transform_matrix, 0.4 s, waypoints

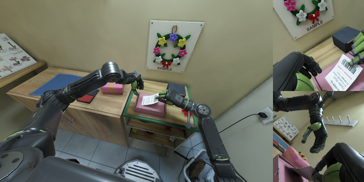R 477 -26 925, 36 73 -58, 7 60 80, 0, tips 15 40 123, 17 51 125, 7 45 63, -10 42 56, -22 42 51. L 473 87 965, -2 -32 -95, -97 22 -5, 40, tips 15 -19 124, 21 -74 125, 4 -75 125, -13 -75 121, -28 -77 109. Base. Camera 101 20 1345, 69 16 -71, 22 -97 0
right matrix: -0.928 0.074 0.365 0.477 0.333 0.600 0.728 -0.026 -0.165 0.797 -0.581 0.925; gripper: 0.000; thumb: 0.015 0.040 0.123; index: 0.017 0.051 0.125; middle: 0.007 0.045 0.063; ring: -0.010 0.042 0.056; little: -0.022 0.042 0.051
left matrix: -0.222 -0.975 -0.021 0.473 -0.922 0.217 -0.322 0.087 0.318 -0.052 -0.947 0.965; gripper: 0.040; thumb: 0.015 -0.019 0.124; index: 0.021 -0.074 0.125; middle: 0.004 -0.075 0.125; ring: -0.013 -0.075 0.121; little: -0.028 -0.077 0.109
base: 0.000 0.000 0.000

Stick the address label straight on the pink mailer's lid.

right matrix: -0.922 0.087 0.378 0.476 0.352 0.598 0.720 -0.034 -0.164 0.797 -0.582 0.904; thumb: 0.016 0.045 0.122; index: 0.018 0.044 0.123; middle: 0.007 0.044 0.063; ring: -0.010 0.042 0.057
left matrix: -0.059 -0.998 0.038 0.480 -0.982 0.052 -0.180 0.045 0.177 -0.048 -0.983 0.927; thumb: 0.015 -0.020 0.125; ring: -0.013 -0.074 0.121
